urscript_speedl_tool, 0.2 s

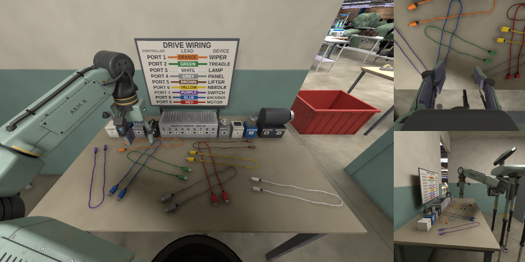R -205 345 371, 0 100 0, 100 0 0, 62. Base. Head 0 40. Camera 545, 0 64 77, 100 0 0

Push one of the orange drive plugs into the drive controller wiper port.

speedl(in_tool([0.000, 0.000, 0.000, 0.00, 0.00, 0.00]), a=5)
rq_move(186)
set_base([0.000, 0.000, 0.00])
set_head([0.00, 0.00])
